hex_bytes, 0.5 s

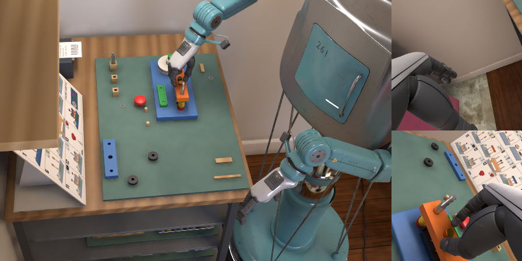R 50 1214 1240, 1 100 0, -77 1 -64, 13, tips 16 27 125, 15 66 126, 7 44 67. L 257 1184 770, 0 100 0, 84 0 55, 96, tips 15 12 123, 21 -106 124, 4 -106 125. Base. Camera 2105, 6 76 65, 100 -8 0

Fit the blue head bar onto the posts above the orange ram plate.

8027FD6CE800800800DD580080080080080080080280080F800800800800800800000800800800800800800800800800800800800
